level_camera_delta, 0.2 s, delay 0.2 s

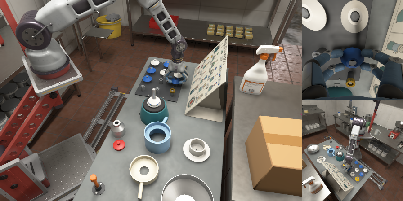R 124 806 952, 1 100 0, 98 -1 -20, 39, tips 19 -28 130, 18 27 130, -18 26 130, -18 -27 130. Base. Camera 1625, -2 71 70, 100 3 0

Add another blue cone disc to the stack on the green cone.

R482422468500500500485t500503499i500495499m500495498r500505498 B500500500
